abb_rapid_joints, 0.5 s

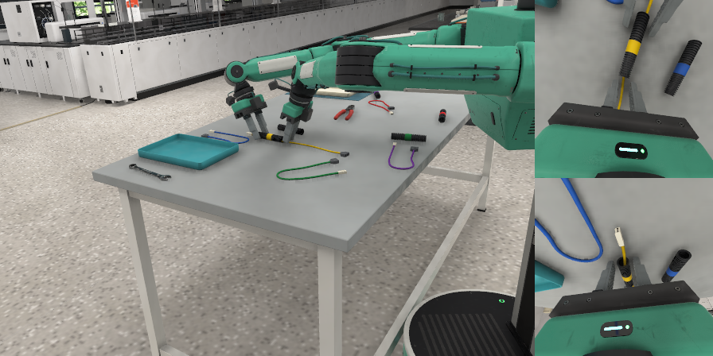R joints 84 27 -87 44 106 -101 54, 725 -282 15, -35 25 -90, -59 -81 0, 34. L joints 94 -10 -104 68 -97 65 54, 633 -221 20, 29 -17 -94, -47 -88 1, 20. Torso joints 594. Base. Camera 594 1148 466, 8 -92 -39, -100 -6 -6
T_ROB_R: MoveAbsJ [83.5,27.4,-86.6,43.6,105.9,-101.4,53.5], vmax, fine, tool0;
T_ROB_R: g_MoveTo 34.3;
T_ROB_L: MoveAbsJ [93.6,-9.8,-103.9,67.7,-96.9,64.7,53.6], vmax, fine, tool0;
T_ROB_L: g_MoveTo 20.2;
Set_torso [594.1];
Set_base [0.0,0.0,0.0];

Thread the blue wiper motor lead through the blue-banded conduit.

T_ROB_R: MoveAbsJ [86.4,28.0,-86.4,45.4,104.9,-102.5,55.2], vmax, fine, tool0;
T_ROB_R: g_MoveTo 26.8;
T_ROB_L: MoveAbsJ [96.9,-8.5,-102.7,69.6,-94.2,66.3,52.7], vmax, fine, tool0;
T_ROB_L: g_MoveTo 20.0;
